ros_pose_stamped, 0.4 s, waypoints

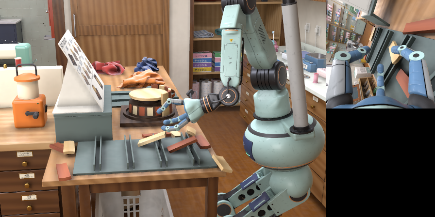R 401 231 114, 91 -13 -39, -38 7 -92, 56, tips 0 -36 147, 31 18 147, -31 18 147. Base. Camera 464 1737 633, -4 -95 -30, -100 4 0
pose: {position: {x: 0.4015, y: 0.2305, z: 0.1143}, orientation: {x: -0.540, y: 0.633, z: -0.418, w: 0.365}}
gripper: {position: 0.0557}
thumb: {thumb_x: 0.0000, thumb_y: -0.0358, thumb_z: 0.1466}
index: {index_x: 0.0312, index_y: 0.0181, index_z: 0.1467}
middle: {middle_x: -0.0309, middle_y: 0.0177, middle_z: 0.1468}
base: {forward: 0.0000, left: 0.0000, turn_left: 0.000}

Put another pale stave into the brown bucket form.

pose: {position: {x: 0.4015, y: 0.2246, z: 0.0733}, orientation: {x: -0.542, y: 0.637, z: -0.412, w: 0.362}}
gripper: {position: 0.0560}
thumb: {thumb_x: 0.0000, thumb_y: -0.0360, thumb_z: 0.1467}
index: {index_x: 0.0314, index_y: 0.0182, index_z: 0.1468}
middle: {middle_x: -0.0312, middle_y: 0.0179, middle_z: 0.1470}
base: {forward: -0.0001, left: 0.0002, turn_left: 0.000}
